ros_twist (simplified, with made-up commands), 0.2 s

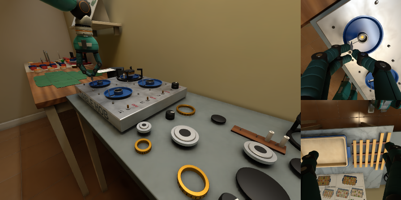R 238 -435 274, 0 0 -100, 0 100 0, 126, tips 0 -75 146, 12 74 147, -12 74 147. L 359 626 118, -3 5 -100, 87 -50 -5, 0, tips 0 9 146, 12 -9 147, -12 -5 145. Base. Head 45 26. Camera 173 65 242, 63 64 -44, 71 -71 0

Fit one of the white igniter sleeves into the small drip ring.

right_twist: {linear: {x: 0.000, y: 0.000, z: 0.000}, angular: {x: 0.00, y: 0.00, z: 0.00}}
right_gripper: {position: 0.126}
right_thumb: {thumb_x: 0.000, thumb_y: 0.000, thumb_z: 0.000}
right_index: {index_x: 0.000, index_y: 0.000, index_z: 0.000}
right_middle: {middle_x: 0.000, middle_y: 0.000, middle_z: 0.000}
left_twist: {linear: {x: 0.000, y: 0.002, z: -0.023}, angular: {x: 0.00, y: 0.00, z: 0.00}}
left_gripper: {position: 0.000}
left_thumb: {thumb_x: 0.000, thumb_y: 0.000, thumb_z: 0.000}
left_index: {index_x: 0.000, index_y: 0.000, index_z: 0.000}
left_middle: {middle_x: 0.000, middle_y: 0.000, middle_z: 0.000}
cmd_vel: {linear: {x: 0.000, y: 0.000}, angular: {z: 0.00}}
head: {pan: 0.00, tilt: 0.00}
